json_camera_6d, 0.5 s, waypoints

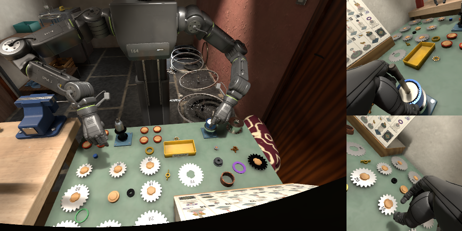R -254 98 604, 12 71 69, 37 61 -70, 10, tips 13 23 105, 13 55 105, 5 37 62, -9 34 55, -18 33 50. L 184 33 755, -31 61 73, 40 -61 69, 31, tips 14 -9 105, 13 -66 105, 5 -38 52, -9 -36 47, -18 -35 43. Base. Camera 1404, 0 -75 -66
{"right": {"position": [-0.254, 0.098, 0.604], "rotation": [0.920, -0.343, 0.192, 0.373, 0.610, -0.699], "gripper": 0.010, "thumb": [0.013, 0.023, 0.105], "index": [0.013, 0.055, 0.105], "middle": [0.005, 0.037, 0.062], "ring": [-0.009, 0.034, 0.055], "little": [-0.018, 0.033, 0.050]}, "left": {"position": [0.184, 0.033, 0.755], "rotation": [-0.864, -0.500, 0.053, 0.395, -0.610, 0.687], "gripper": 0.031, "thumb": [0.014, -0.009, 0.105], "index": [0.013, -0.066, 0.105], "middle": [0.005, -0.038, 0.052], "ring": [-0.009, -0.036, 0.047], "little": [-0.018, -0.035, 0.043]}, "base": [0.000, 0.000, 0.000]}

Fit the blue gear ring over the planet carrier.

{"right": {"position": [-0.254, 0.098, 0.604], "rotation": [0.920, -0.342, 0.192, 0.373, 0.610, -0.699], "gripper": 0.011, "thumb": [0.013, 0.023, 0.105], "index": [0.013, 0.056, 0.105], "middle": [0.005, 0.037, 0.062], "ring": [-0.009, 0.034, 0.055], "little": [-0.017, 0.033, 0.049]}, "left": {"position": [0.184, 0.033, 0.755], "rotation": [-0.864, -0.500, 0.053, 0.395, -0.611, 0.686], "gripper": 0.040, "thumb": [0.013, -0.001, 0.105], "index": [0.012, -0.075, 0.105], "middle": [0.005, -0.037, 0.056], "ring": [-0.009, -0.036, 0.048], "little": [-0.018, -0.034, 0.045]}, "base": [0.000, 0.000, 0.000]}
